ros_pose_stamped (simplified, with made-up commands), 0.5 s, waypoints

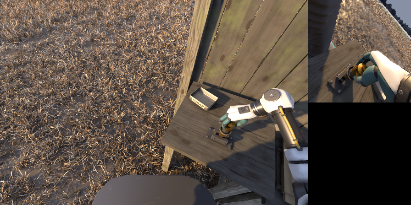R 398 -365 142, 0 1 -100, 15 99 0, 31, tips 14 23 124, 24 69 125, 6 70 125, -10 43 56, -22 42 51. Base. Camera 68 -6 737, 62 1 -78, 1 -100 0
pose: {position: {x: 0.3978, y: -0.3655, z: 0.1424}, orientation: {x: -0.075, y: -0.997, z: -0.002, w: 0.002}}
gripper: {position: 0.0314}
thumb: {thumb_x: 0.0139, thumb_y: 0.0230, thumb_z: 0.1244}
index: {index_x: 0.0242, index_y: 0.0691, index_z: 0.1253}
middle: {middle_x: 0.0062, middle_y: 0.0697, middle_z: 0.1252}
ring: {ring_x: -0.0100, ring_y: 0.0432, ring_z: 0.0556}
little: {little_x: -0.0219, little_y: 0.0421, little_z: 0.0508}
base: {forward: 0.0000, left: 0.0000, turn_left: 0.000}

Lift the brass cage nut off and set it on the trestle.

pose: {position: {x: 0.3977, y: -0.3649, z: 0.1543}, orientation: {x: 0.070, y: -0.998, z: 0.001, w: 0.002}}
gripper: {position: 0.0167}
thumb: {thumb_x: 0.0165, thumb_y: 0.0369, thumb_z: 0.1211}
index: {index_x: 0.0232, index_y: 0.0645, index_z: 0.1242}
middle: {middle_x: 0.0063, middle_y: 0.0632, middle_z: 0.1232}
ring: {ring_x: -0.0101, ring_y: 0.0435, ring_z: 0.0553}
little: {little_x: -0.0215, little_y: 0.0421, little_z: 0.0508}
base: {forward: 0.0000, left: -0.0001, turn_left: 0.000}
